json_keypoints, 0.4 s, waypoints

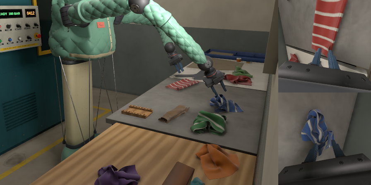R 1019 -4 899, 43 33 -84, 69 47 54, 45. L 608 394 887, 56 -11 -82, -80 16 -57, 23. Base. Camera 1350 -1550 1393, -47 82 -32, 86 50 2
{"right": {"points": [967.3, -43.6, 999.4, 996.8, -19.7, 881.0, 1042.0, 11.2, 916.4]}, "left": {"points": [540.5, 407.7, 985.0, 590.7, 397.5, 874.4, 625.0, 390.5, 898.9]}, "base": [0.0, 0.0, 0.000]}

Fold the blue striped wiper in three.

{"right": {"points": [946.4, 0.8, 1014.6, 959.7, 7.6, 891.1, 1013.6, 34.8, 915.6]}, "left": {"points": [540.3, 408.1, 985.2, 590.4, 397.8, 874.5, 624.8, 390.9, 899.0]}, "base": [0.0, -0.1, 0.000]}
